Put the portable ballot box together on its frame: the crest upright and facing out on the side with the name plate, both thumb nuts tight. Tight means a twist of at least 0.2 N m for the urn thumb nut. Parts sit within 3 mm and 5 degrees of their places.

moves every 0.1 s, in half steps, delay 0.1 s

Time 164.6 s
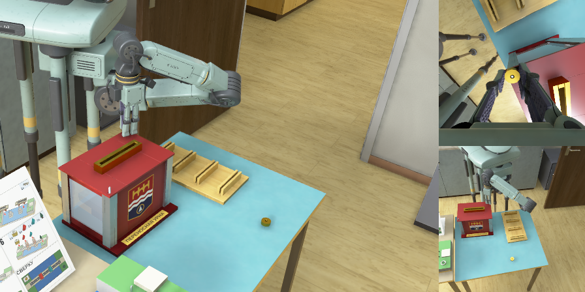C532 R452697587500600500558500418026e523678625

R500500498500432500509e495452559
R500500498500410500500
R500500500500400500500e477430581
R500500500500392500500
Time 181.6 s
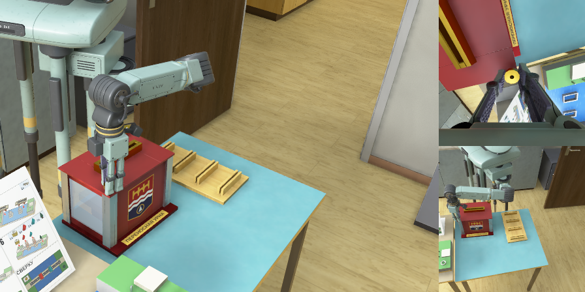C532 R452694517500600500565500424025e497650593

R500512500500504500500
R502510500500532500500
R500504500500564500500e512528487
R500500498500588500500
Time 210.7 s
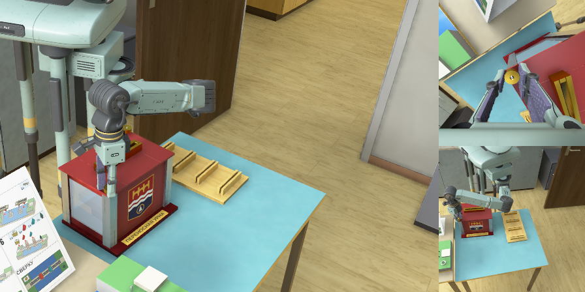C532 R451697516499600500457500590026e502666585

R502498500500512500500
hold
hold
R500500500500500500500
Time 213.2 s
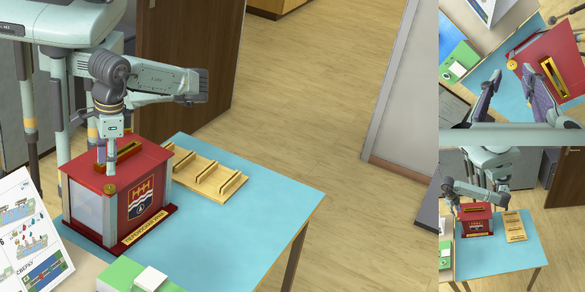C532 R452679516499600500467500594040e496658584

hold
hold
hold
hold
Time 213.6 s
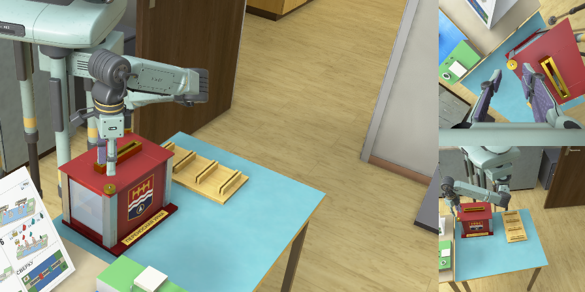C532 R452679516499600500467500594040e496658584

hold
hold
hold
hold
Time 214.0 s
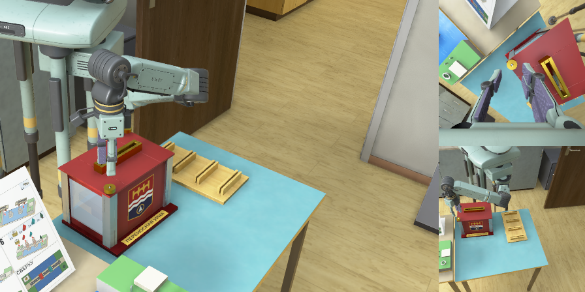C532 R452679516499600500467500594040e496658584

done
